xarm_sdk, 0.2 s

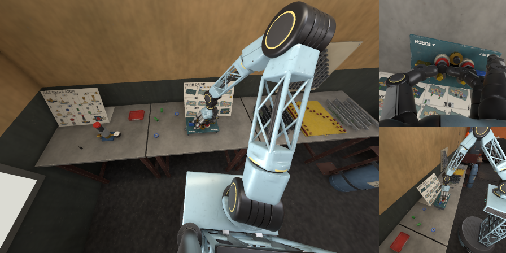R 611 113 959, 0 0 -100, -30 95 0, 18, tips 0 -23 158, 30 108 170, 0 18 161, -30 105 171. Base. Camera 11 208 1769, 56 4 -83, 7 -100 0
arm.set_servo_cartesian([611.3, 113.4, 958.7, 179.8, 0.0, -162.4])
arm.set_gripper_position(99)
arm.move_thumb(0.0, -22.6, 158.3)
arm.move_index(30.3, 108.3, 170.0)
arm.move_middle(0.0, 18.4, 160.6)
arm.move_ring(-30.3, 105.1, 171.4)
base.move(0.0, 0.0, 0.0)

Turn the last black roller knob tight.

arm.set_servo_cartesian([613.1, 113.5, 957.6, 179.8, -0.5, -190.9])
arm.set_gripper_position(17)
arm.move_thumb(0.0, -9.6, 151.1)
arm.move_index(30.3, 106.2, 171.1)
arm.move_middle(0.0, -3.4, 148.2)
arm.move_ring(-30.3, 99.2, 175.1)
base.move(0.0, 0.1, 0.0)
